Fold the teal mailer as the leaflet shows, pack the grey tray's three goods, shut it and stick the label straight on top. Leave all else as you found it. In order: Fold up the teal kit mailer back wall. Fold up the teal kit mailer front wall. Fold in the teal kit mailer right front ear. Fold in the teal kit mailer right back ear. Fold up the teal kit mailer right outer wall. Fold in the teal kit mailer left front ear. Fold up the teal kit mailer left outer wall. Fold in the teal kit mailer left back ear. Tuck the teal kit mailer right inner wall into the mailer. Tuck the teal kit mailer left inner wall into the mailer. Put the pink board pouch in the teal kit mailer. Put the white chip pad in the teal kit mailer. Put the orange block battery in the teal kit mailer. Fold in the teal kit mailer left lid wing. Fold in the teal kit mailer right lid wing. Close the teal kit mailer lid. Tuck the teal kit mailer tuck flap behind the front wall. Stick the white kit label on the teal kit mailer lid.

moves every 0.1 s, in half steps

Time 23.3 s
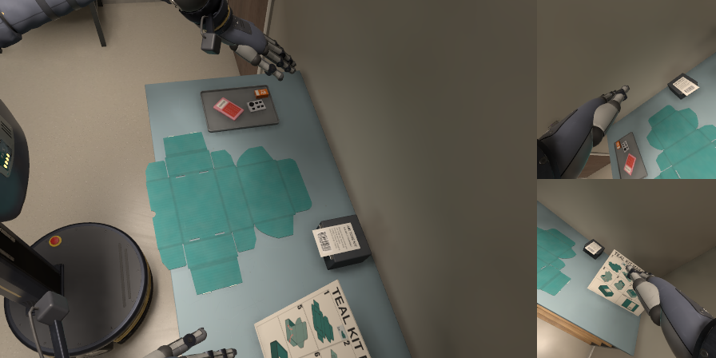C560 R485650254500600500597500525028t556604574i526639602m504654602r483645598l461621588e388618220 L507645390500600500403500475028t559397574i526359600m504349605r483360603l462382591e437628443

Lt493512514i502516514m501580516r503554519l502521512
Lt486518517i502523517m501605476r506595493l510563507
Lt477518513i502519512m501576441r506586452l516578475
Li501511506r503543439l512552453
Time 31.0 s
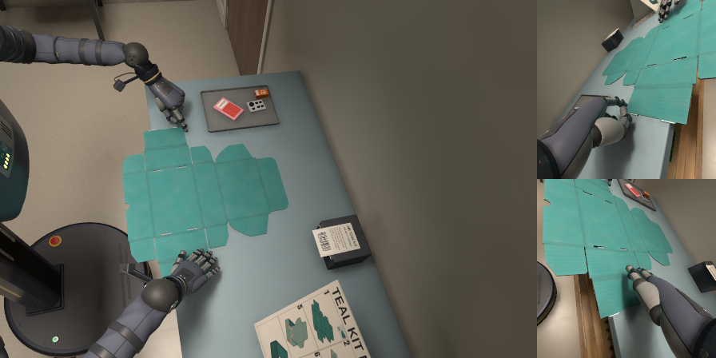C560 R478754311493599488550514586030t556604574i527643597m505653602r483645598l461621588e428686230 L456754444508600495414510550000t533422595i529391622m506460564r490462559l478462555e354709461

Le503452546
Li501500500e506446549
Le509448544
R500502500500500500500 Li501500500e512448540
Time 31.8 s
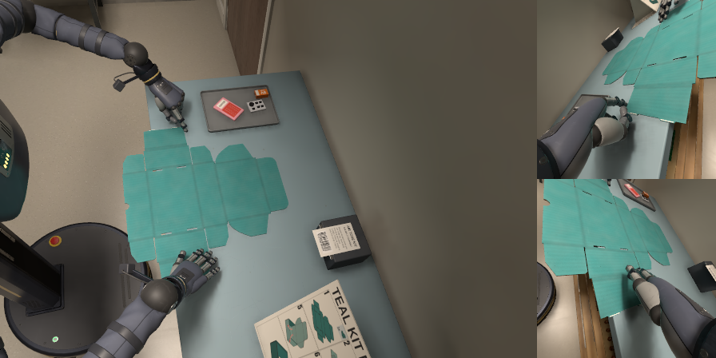C560 R478754311493599489550513586030t556604574i527643597m505653602r483645598l461621587e428686230 L456754444508600495414509550000t533422595i529389621m506460564r490462559l478462555e356693475

Li500501500
Rm500499501l500499500
R513502497500498500500m500500499 L505490487i501502500
R538502489503496497500 L512468460502502500500
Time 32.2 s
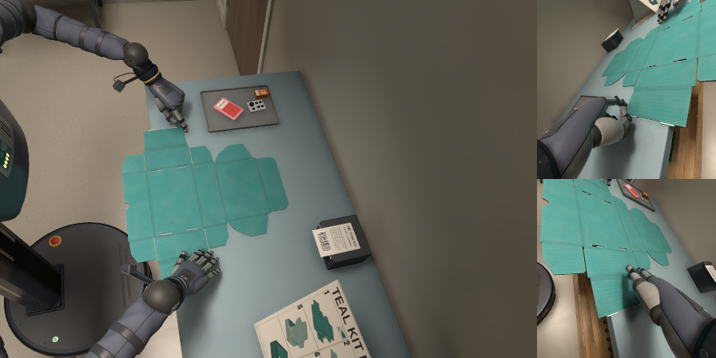C560 R480754310494599489549512586030t556604574i527643597m506653602r483645598l461619590e428686230 L456752442508600495414509550000t533422595i529391621m506460564r490462559l478462555e356693475

R560502482506492493500m499499500l499504495 L510456437502506500500
R569502480508490492500 L494466420500512500500i499499500
R567502482510492492500m499500500 L479484412500516500500i499499500
R564500483510492492500 L469494412500518500500
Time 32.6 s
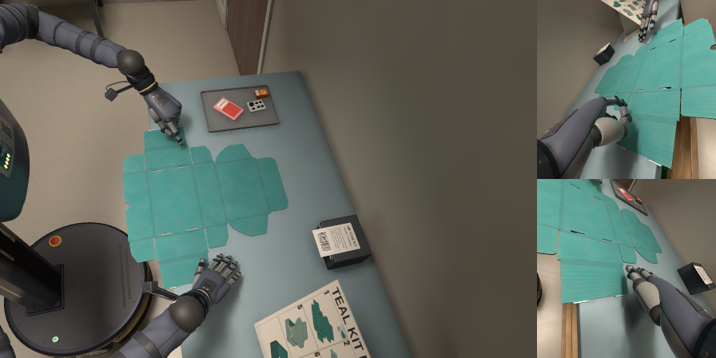C560 R495754306500600496544504590030t556604574i527643597m504653602r483645598l461621588e431686232 L454746424507600495419509558000t533422595i529390621m506460564r490462559l478462555e359696473

R564500483508492492500 L465496413500520500500
R566500484508492492500m500501500 L465498411500522502500
R566502484508490492500 L467498409500522502500
R564504483510490492500 L469498410500520500500
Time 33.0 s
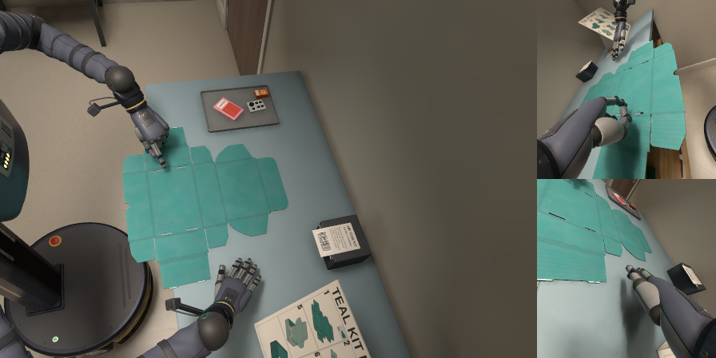C560 R510755303505600503537496593030t556604574i527643597m504654602r483645598l461621588e435690236 L447746405506600495429508570000t533422595i529390621m506460564r490462559l478462555e361702469

R556508490513490491500m500500499 L467498409498520500500
R541516500517490490500m500501498 L467498409498520500500
R525520508521490491500m500500499 L470504414500520500500
R515524514523492491500m500500501 L474518423500518500500
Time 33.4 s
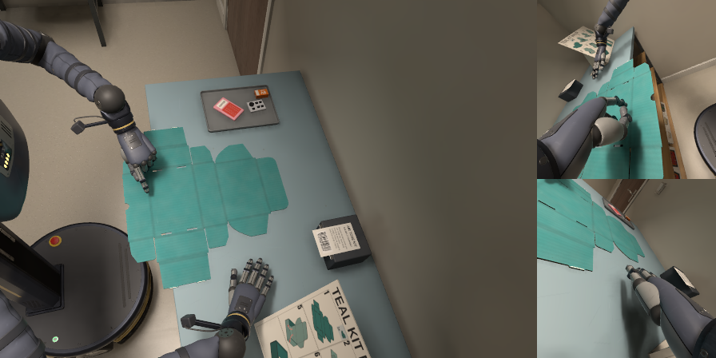C560 R518758304511598517530480593030t556604574i527643597m504654601r483645598l461621588e438696243 L440746386505600494440508580000t533422595i529390621m506460564r490462559l478462555e365710462

R510526517523492491500 L483530444500512500500
R506526518522490493500 L493540471
R503524519522490493500m500500499 L500540492
R503524521524490494500m500501498 L502534500
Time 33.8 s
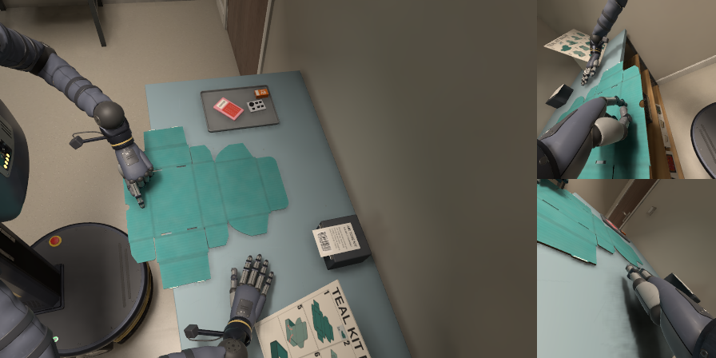C560 R519763309514592535522462590030t556604574i527643597m504654602r483645598l461621588e438703251 L439754380505600493443508582000t533422595i529390621m506460564r490462559l478462555e366715457

R504518517520492495500m500500499 L502524500
Rm500499501 L502512500
R497502518502496499500m500499501
R489502551500488500500e512502518
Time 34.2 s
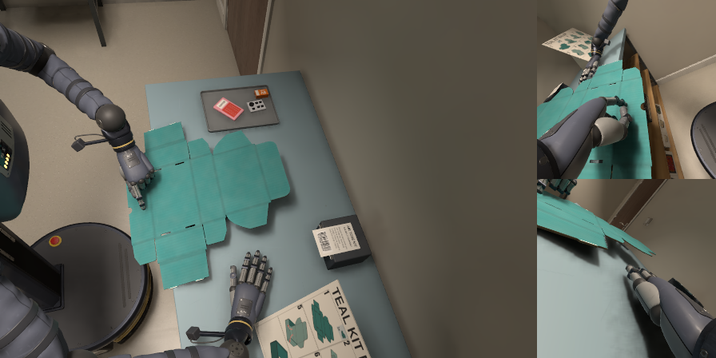C560 R519765314514589543517455588030t556604574i527643597m504653602r483645598l461621588e439707256 L439756380505600493443509582000t533422595i529390621m506460564r490462559l478462555e365715456

R484502580500482500500e521504530
R483500591500480500500e523506539
R481502590502478500500e524508545
R482502588502478500500 L500502500
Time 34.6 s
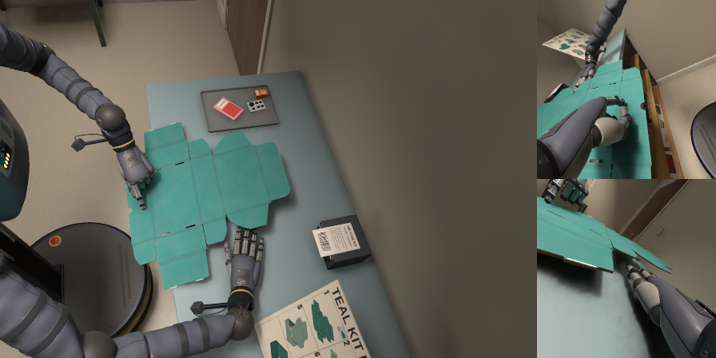C560 R515765333507589545503455589030t556604574i527643597m504653602r483645598l461621588e444708265 L439756380505600493443509582000t533422595i529390621m506460564r490462559l478462555e365715456

R483502584501478502500
R484502579501476504500 Li500501501
R484504572503474505500
R486504571502472507500
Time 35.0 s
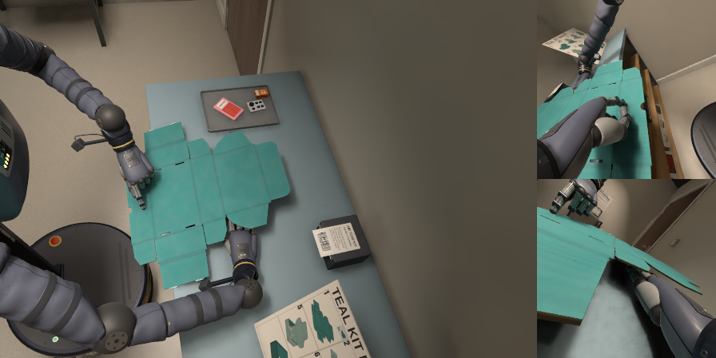C560 R511766350496588547488453588030t556604574i527643597m504653602r483645598l461621588e450708278 L439756380505600493443509582000t533422595i529390622m506460564r490462559l478462555e365715457

R487504559500478506500 L502494500
R495502530 L508478502
R499502506500498500500 L513466499500494500500i499500500
L513468491500484500500
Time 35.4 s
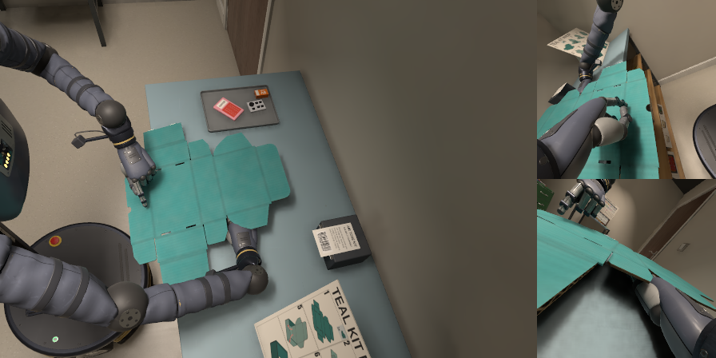C560 R510767356491588546482453586030t556604574i527643597m504653602r483645598l461621588e455706288 L441752380506600493440509580000t533422595i529390622m506460564r490462559l478462555e367715457

L510474484500474500500
L509482480500468500500
L512486478500466500500
L512488478500466500500
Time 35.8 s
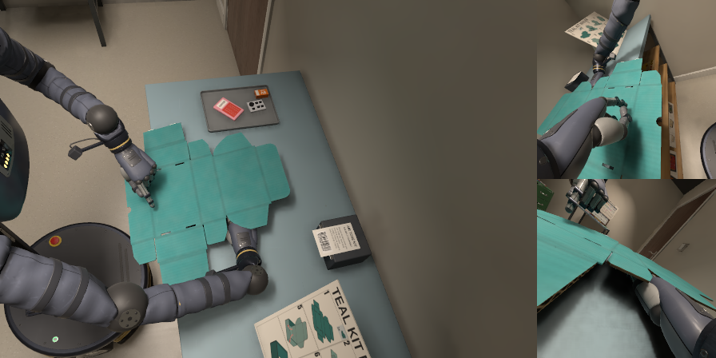C560 R510766356491588546482453586030t556604574i527643597m504653602r483645598l461621588e455706288 L444748376507600494423509563000t533422595i528390622m506460564r490462559l478462555e365721448

L514490477500466500500
L515494473500466500500e491534423
L518498471502466500500e494532420
L520502472502464500500
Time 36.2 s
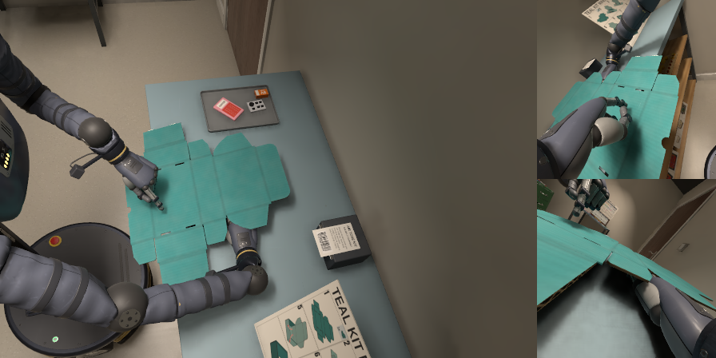C560 R510766356491588546482453586030t556604574i527643597m504653602r483645598l461621588e455706288 L447747370507600496409508541000t533422595i528390622m506460564r490462559l478462555e364728433

L522506471500464498500
L522508469500466498500e506518429
L521514468502468500500e516512446
L518524471502470500500e519506466
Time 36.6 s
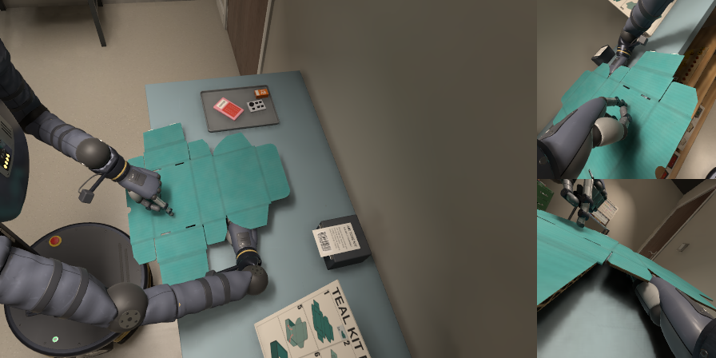C560 R510766356491588546482453586030t556604574i527643597m504653602r483645598l461621588e455706288 L452749364508600499402508517000t533422595i528390622m506460564r490462559l478462555e365732418

L511534480500476498500e515500489
L506540491e508498510
L500540500i501500500e500498515
L499534504
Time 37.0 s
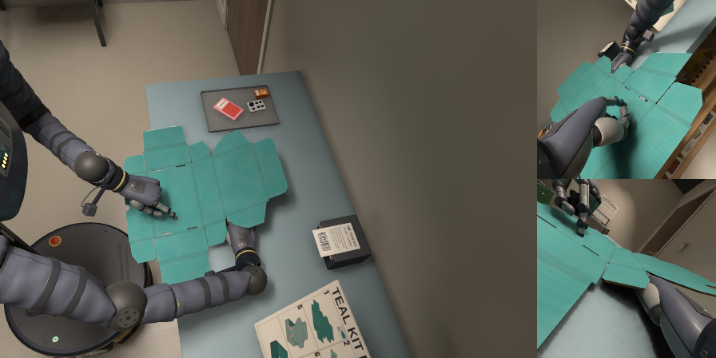C560 R509766355491588546482453586030t556604575i527643597m504653602r483645598l461621588e455706288 L453754362513599498401513509000t533422595i527388620m506460564r490462559l478462555e366731418

Li502501500
L503524503503500511500i502503501
Li502504501
Li502504502
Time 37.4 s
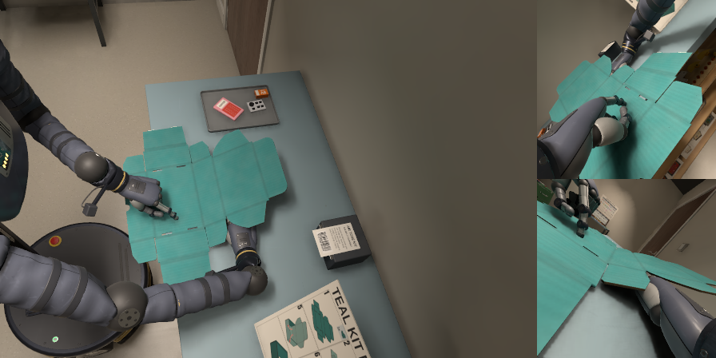C560 R509767355491588546482453586030t556603575i527643597m504653602r483645598l461621588e455706288 L453754362514599497401514508000t533422595i528387620m506460564r490462559l478462555e366731419

R506498501t499501499i500501499 Li502504502
R515496506502500500500
R521490507504498501500 Li502506502
R509480506506494501500i500501499
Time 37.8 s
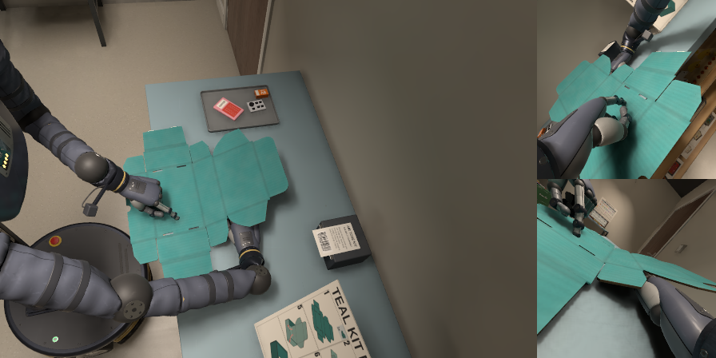C560 R511765357490587549481450585030t555604575i527644596m504653602r483645598l461621588e457704292 L453754362514599498401514508000t533422595i529385619m506460564r490462559l478462555e366731418

R495472505508490502500i500499500 L500520502
R483474504507488504500
R479474501505490503500 L498526500504500509500
R476478496500494502500 L499532498504494501500i502508504
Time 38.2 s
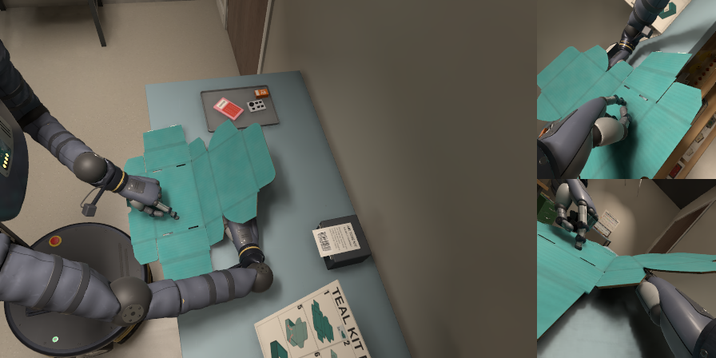C560 R508759357485585551476447581029t551604576i527643597m504653602r483645598l461621588e457704290 L453754362517598497402517507000t533422595i529386619m506460564r490462559l478462555e365731419

R471480491494498499500t505501497e477514438 L497536497503490497500
R466482487492498498500t506500496e476512434 L495536495503488495500i501510504
R465488485490500498500t508500496e474510440 L498536493504488493500i500512505
R465494483486502497500t507500496 L498538493504488491500
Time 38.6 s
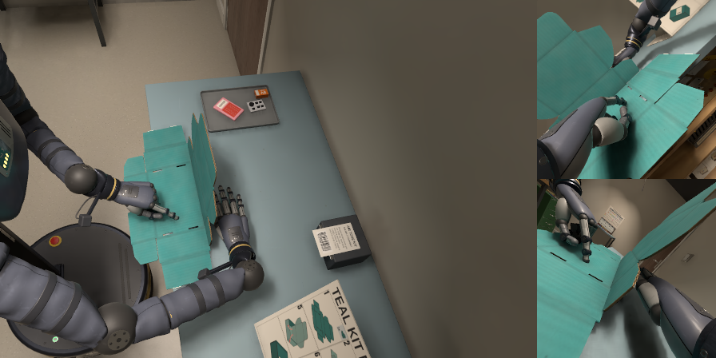C560 R501756354487588545475453585028t550606575i527643596m504653602r483645598l461621588e452706278 L453757360531595499405531498000t533422595i530386620m506460564r490462559l478462555e358731416

R464496480484504496500t507499496 L497536495504490491500i499514505
R463500476483506496500t507499497 L497528495504490493500i499515505
R465504477481508495500t510497497 L497526497503492497500
R469508478481508495500t510496499 L499524498t500501502i498515505
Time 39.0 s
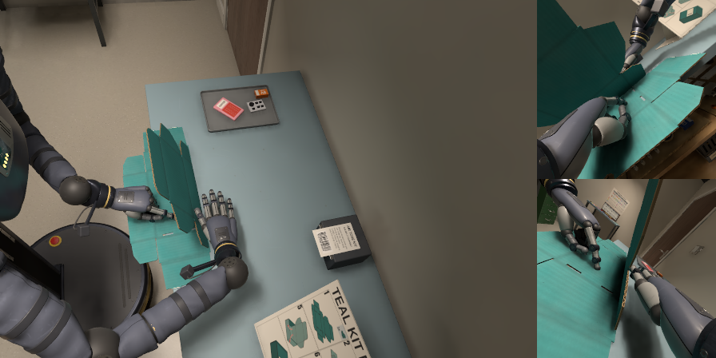C560 R494756350492594533479466592027t552607571i527643596m504653602r483645598l461621588e447706266 L454759359541591502409541491000t533420592i531387620m506460564r490462559l478462555e353731412

R472512480483508496500 Lt500502503
R475514483483506496500t507497500 Lt500503504i498515504
R479516484484506496500t507497501 Lt500504504i498516504
R483518487490504498500 Lt500505505i498515504
